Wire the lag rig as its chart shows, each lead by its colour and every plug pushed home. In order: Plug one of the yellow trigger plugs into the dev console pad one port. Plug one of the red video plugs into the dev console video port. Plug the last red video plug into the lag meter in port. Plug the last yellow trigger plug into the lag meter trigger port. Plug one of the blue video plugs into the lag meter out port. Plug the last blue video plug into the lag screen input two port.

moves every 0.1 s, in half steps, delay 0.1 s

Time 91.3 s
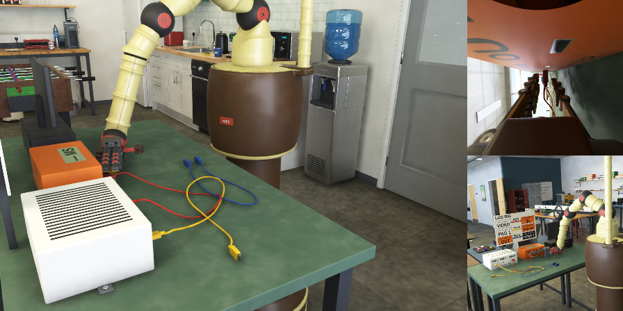C519 R416599496525505403497600504027e437501590

hold
R504496501
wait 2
R507496498497500501500
hold
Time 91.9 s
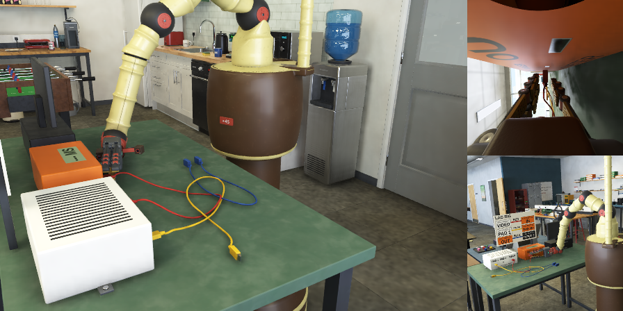C519 R416599496525505403497600504027e437501589

hold
hold
hold
R494494517
R486492531
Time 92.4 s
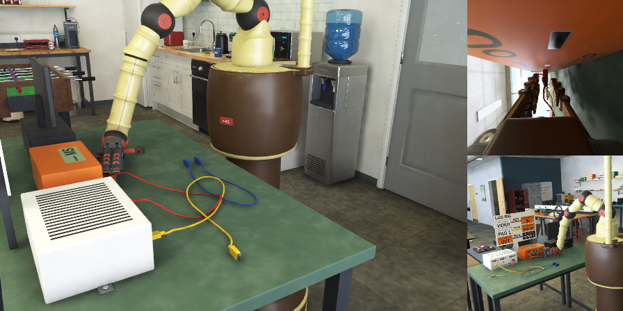C519 R417599495525504403497600503027e437502589

R484486537
R492480529501502496500
R509464522504500489500
R529446515509496482500
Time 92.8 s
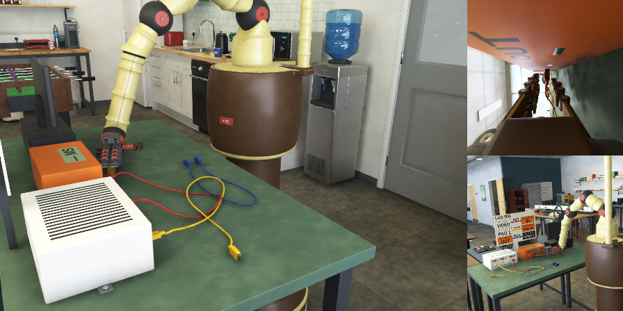C519 R414597501524504403497600503027e435499593

R549440499515480488500
R562444482522462504500
R567454467529448521500
R571462456531442532500
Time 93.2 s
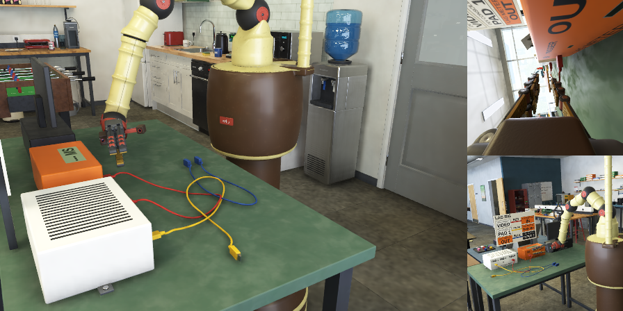C519 R422587502536511407503599513027e437485592

R578470443531440539500
R583476435528440544500
R592482423527440548500
R595486415522444551500
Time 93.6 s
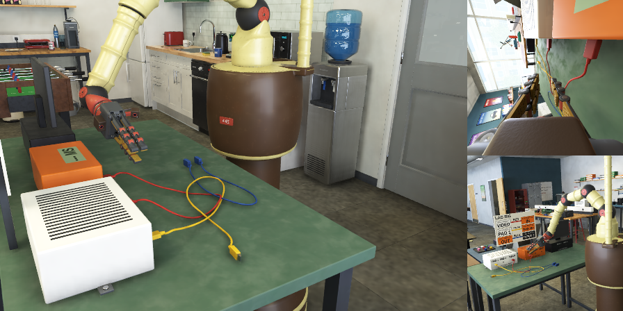C519 R437581491562541433470591528027e444471581

R597490410516448550500
R595494409511450551500
R594498406505452551500
R590502405497454550500
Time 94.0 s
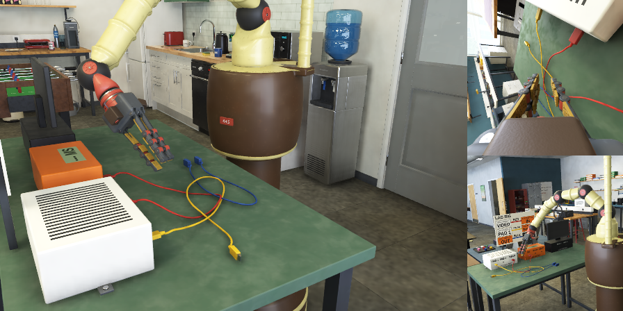C519 R456580472562570464432570520027e460464564

R589506407490456550500
R587508408487456548500
R587510408482456549500
R586516406480456548500
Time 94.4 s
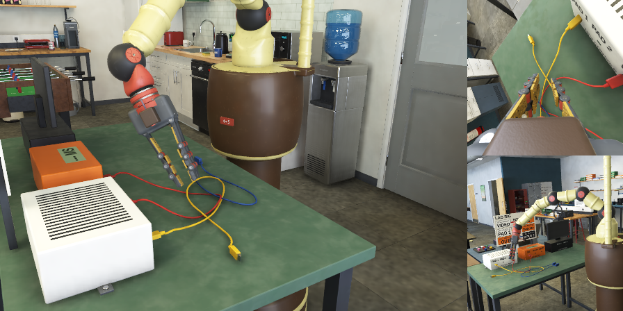C519 R474582452543588479410542492027e478466551

R586524406479460546500
R582532409479464539500
R571538422482472527500
R554542439487482519500
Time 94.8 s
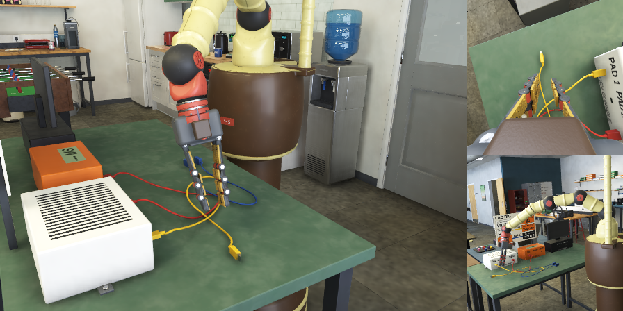C519 R491587432520595477408510462027e495475541

R532544465490490509500
R516536485
R504520499
R499504504
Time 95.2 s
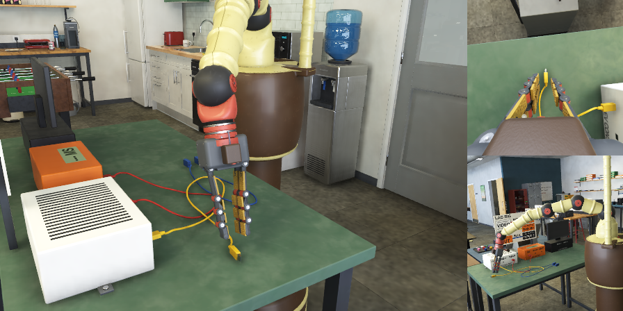C519 R499597421514595473412500452027e501487537

hold
hold
R501496504500500500500
hold
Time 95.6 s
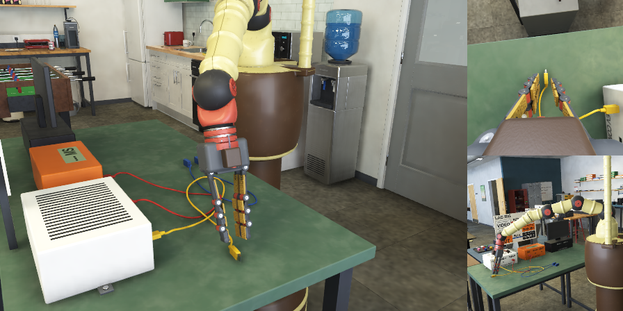C519 R499598421514595472412500453027e501488537

R498500506
R495508509500502500500
R492514510
R495516507
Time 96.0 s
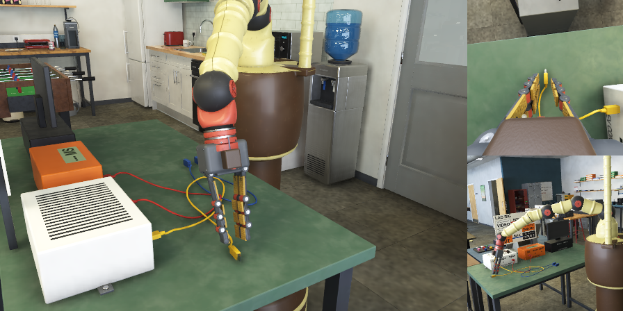C519 R499599422514595473412500453027e501489537

R498516506
R501514504
R501510504
R501506504
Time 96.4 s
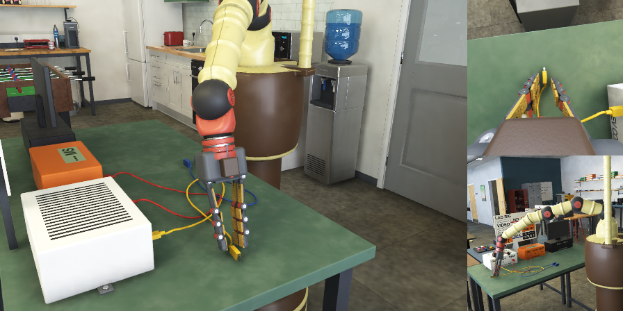C519 R498603422514595473411500454027e501492536

R500502506
hold
hold
R501496504500500500473
hold
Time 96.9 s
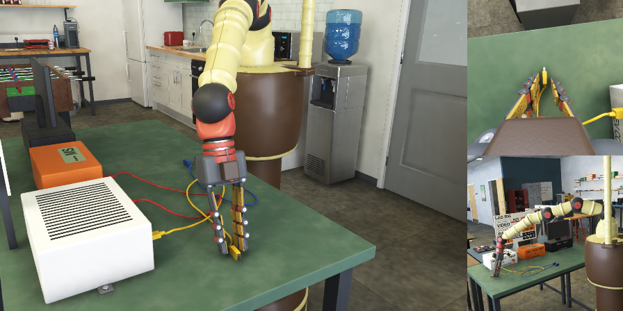C519 R498604422514595472411500454027e501493536

hold
hold
hold
hold
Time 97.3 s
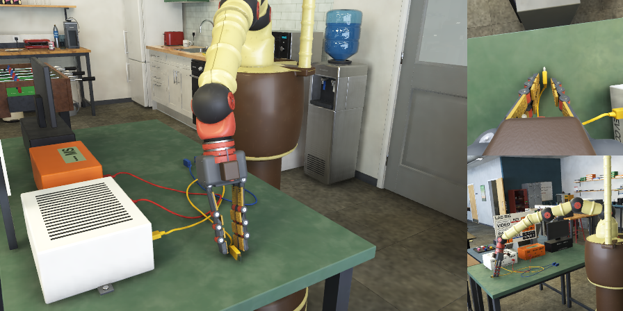C519 R498604422514595473411500454024e501493536

hold
hold
R500494506
hold
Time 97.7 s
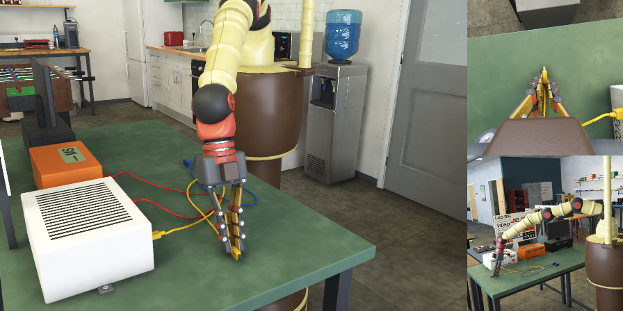C519 R498605422514595473411500454010e501493536

hold
hold
hold
R497476508
R493458512501502498500
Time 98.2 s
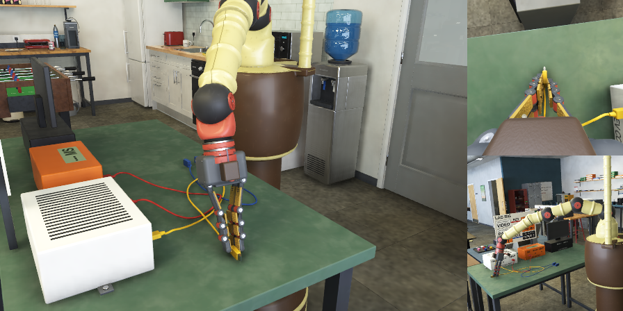C519 R498604422514595473411500454009e501493536

R481438529502506494500
R469434550509510488500
R449436575517520472500
R433444595524528458500
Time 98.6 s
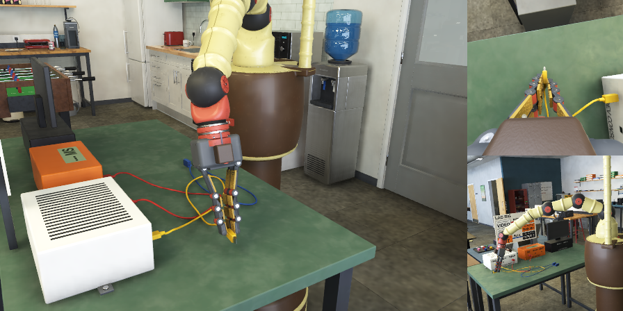C519 R495595427516595473410504457009e498481539

R420460607524534447500
R417470610521536444500
R418480613516538444500
R419486611509540446500
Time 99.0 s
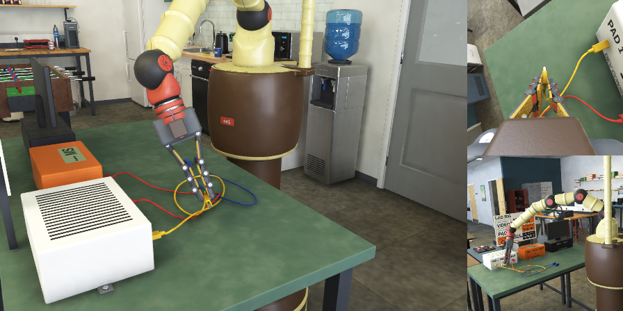C519 R481587447541589480409538481009e482470547

R417492610503542450500
R413496609501542451500
R412500608496542454500
R410504606491544454500
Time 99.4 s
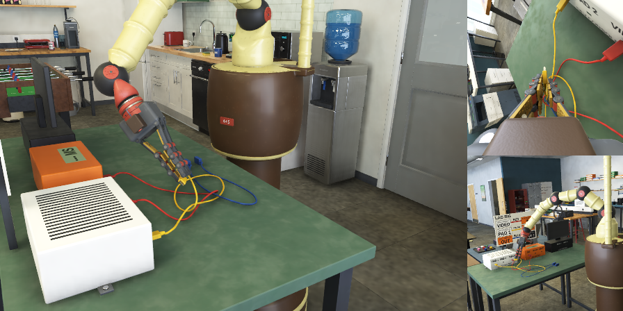C519 R465585469562571466427568506009e464467560

R408508605486548457500
R407512602483550458500
R406516600478552460500
R405520597476556461500
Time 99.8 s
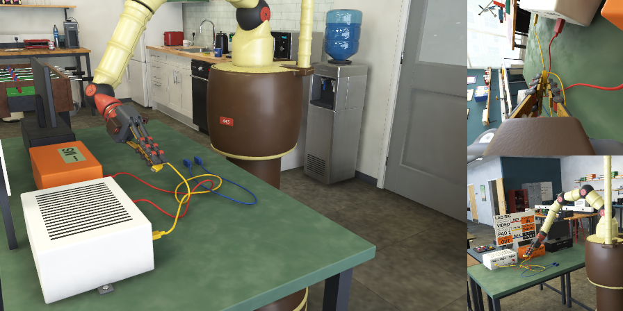C519 R447587489565547440455587519009e447471577

R402526594473558464500
R398528586469558468500
R401534573474552473500
R410538554479542482500
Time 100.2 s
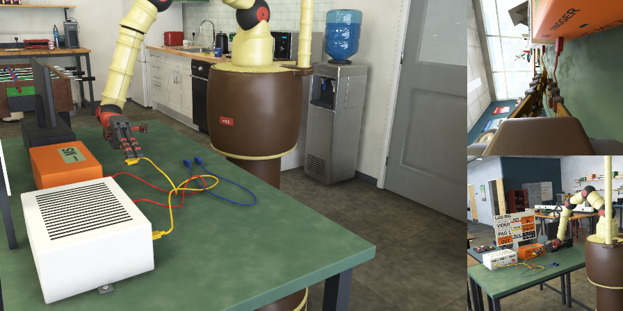C519 R427591508544519412485598513009e435484594

R430534528486528491500
R455526507
R477514498500506500500e502532505
hold
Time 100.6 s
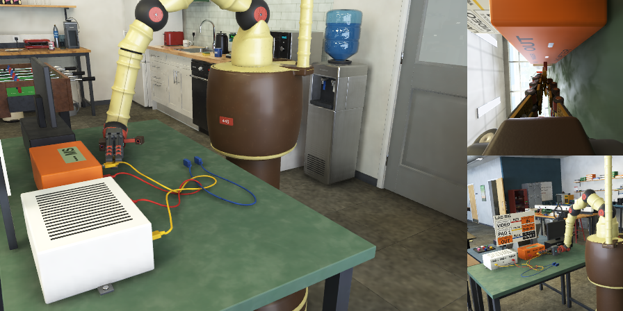C519 R412598516526505404495600504009e430498601

hold
hold
hold
hold
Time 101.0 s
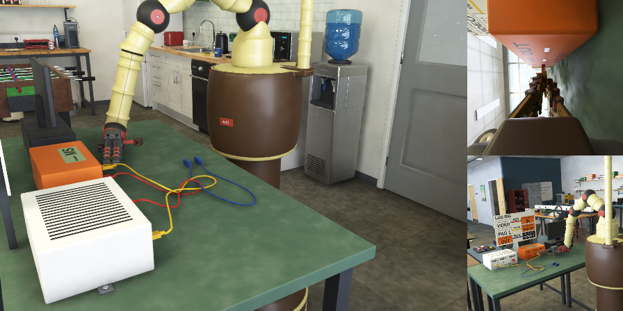C519 R411599516525506403495600505009e431499602

R501498498
hold
hold
hold
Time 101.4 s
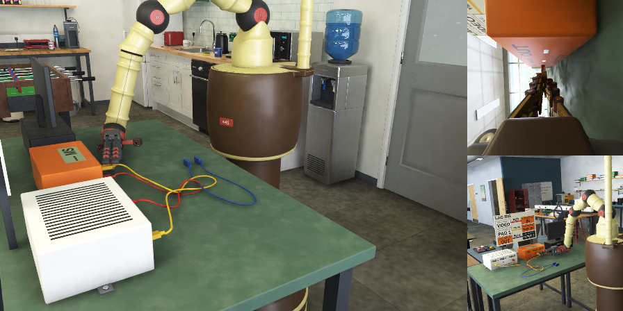C519 R410600515525506403495600505009e431499602

R507496498
R510496495498500499500
R510496495
hold
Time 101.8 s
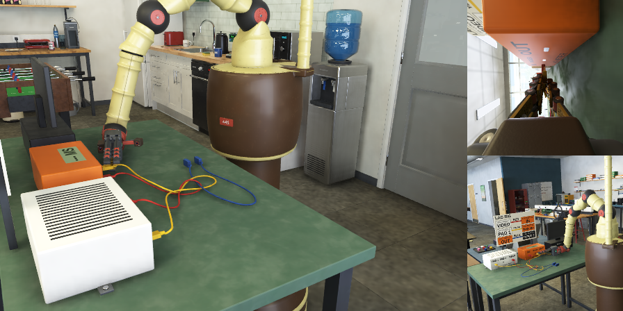C519 R412600515525506403496600505009e431499601

hold
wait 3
R504494501
hold
hold
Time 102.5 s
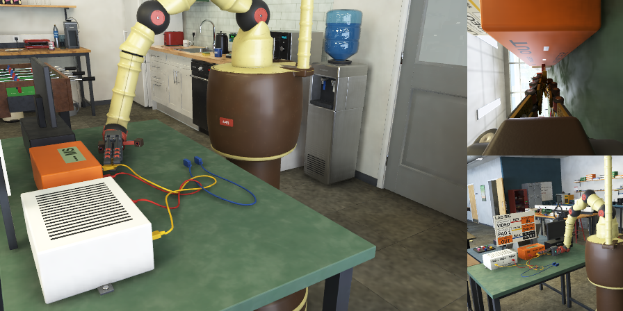C519 R412599515525505403496600504009e431499601

hold
hold
R498496499
R496498499
R493498495
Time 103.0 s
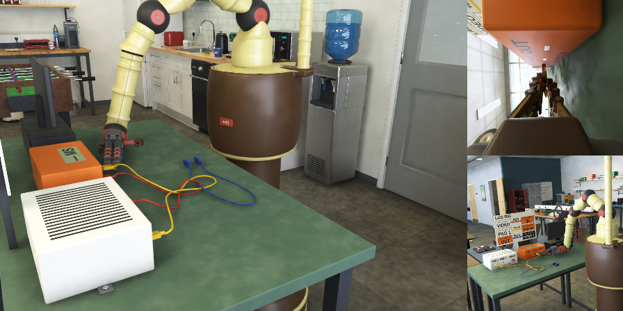C519 R412599515525505403496600504009e431499601

R495498496499500497500
R495498496
R495498496
R493494495
